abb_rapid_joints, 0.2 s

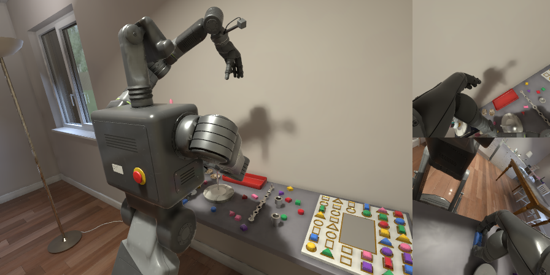R joints 52 -12 -84 59 88 -83 -93, 262 169 17, 0 0 -100, -94 33 0, 28, tips 15 24 125, 24 66 126, 6 67 126, -10 40 65, -21 39 59. L joints 128 4 -77 75 88 -103 72, 420 -63 591, 0 0 -100, -100 0 0, 96, tips 15 12 123, 21 -106 124, 4 -106 125, -13 -107 122, -28 -104 102. Torso joints 377. Base. Camera -379 -496 608, 76 58 -29, 58 -81 -9
T_ROB_R: MoveAbsJ [51.7,-12.4,-84.1,59.5,87.6,-83.0,-92.9], vmax, fine, tool0;
T_ROB_R: g_MoveTo 28.1;
T_ROB_R: Set_thumb [14.9,23.7,124.7];
T_ROB_R: Set_index [23.8,66.4,125.6];
T_ROB_R: Set_middle [5.9,67.2,125.7];
T_ROB_R: Set_ring [-9.9,39.9,65.3];
T_ROB_R: Set_little [-21.2,38.8,59.4];
T_ROB_L: MoveAbsJ [128.3,3.5,-76.6,75.2,87.7,-103.3,71.6], vmax, fine, tool0;
T_ROB_L: g_MoveTo 96.0;
T_ROB_L: Set_thumb [15.1,12.0,123.1];
T_ROB_L: Set_index [21.1,-105.7,124.2];
T_ROB_L: Set_middle [4.0,-106.2,125.3];
T_ROB_L: Set_ring [-12.5,-106.9,121.6];
T_ROB_L: Set_little [-28.1,-104.4,102.2];
Set_torso [376.7];
Set_base [0.0,0.0,0.0];

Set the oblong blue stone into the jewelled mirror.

T_ROB_R: MoveAbsJ [52.2,-11.7,-84.1,61.3,88.1,-82.9,-91.4], vmax, fine, tool0;
T_ROB_R: g_MoveTo 10.5;
T_ROB_R: Set_thumb [15.9,35.5,121.8];
T_ROB_R: Set_index [23.1,60.6,123.7];
T_ROB_R: Set_middle [5.9,61.9,123.7];
T_ROB_R: Set_ring [-9.9,40.0,62.8];
T_ROB_R: Set_little [-20.6,38.8,56.9];
